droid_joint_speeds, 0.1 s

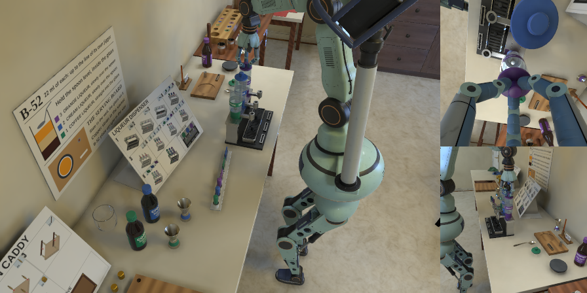R joints 31 8 101 6 65 -18, 380 -217 282, 2 2 -100, 97 -26 2, 13, tips 0 -12 145, 13 8 145, -14 8 145. Torso joints 288. Base. Camera 112 1165 1094, 20 -71 -68, -96 -27 0

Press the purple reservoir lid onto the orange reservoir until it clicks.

[0.00, 0.02, -0.01, 0.00, -0.01, 0.00, 0.91, 0.000, 0.000, 0.000, 0.000, 0.000, 0.000, 0.000, 0.000, 0.000, -0.002, 0.000, 0.000, 0.00]
